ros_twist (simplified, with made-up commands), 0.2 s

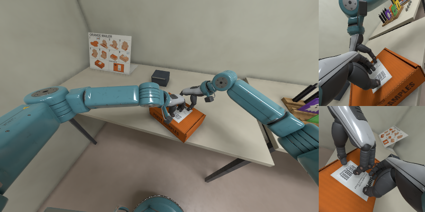R 573 -93 92, -11 12 -99, 65 76 2, 36, tips 15 21 124, 21 73 125, 4 70 124. L 515 -48 106, 12 -13 -98, -69 70 -18, 29, tips 15 -25 125, 21 -69 125, 4 -69 125. Base. Head 5 47. Camera 178 7 502, 68 6 -73, 9 -100 0

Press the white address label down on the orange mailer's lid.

right_twist: {linear: {x: 0.000, y: 0.000, z: 0.000}, angular: {x: 0.00, y: 0.00, z: 0.00}}
right_gripper: {position: 0.050}
right_thumb: {thumb_x: 0.000, thumb_y: 0.000, thumb_z: 0.000}
right_index: {index_x: 0.000, index_y: 0.000, index_z: 0.000}
right_middle: {middle_x: 0.000, middle_y: 0.006, middle_z: 0.000}
left_twist: {linear: {x: -0.011, y: 0.010, z: 0.001}, angular: {x: 0.00, y: 0.00, z: 0.00}}
left_gripper: {position: 0.029}
left_thumb: {thumb_x: 0.000, thumb_y: 0.000, thumb_z: 0.000}
left_index: {index_x: 0.000, index_y: 0.000, index_z: 0.000}
left_middle: {middle_x: 0.000, middle_y: 0.000, middle_z: 0.000}
cmd_vel: {linear: {x: 0.000, y: 0.000}, angular: {z: 0.00}}
head: {pan: 0.00, tilt: 0.00}
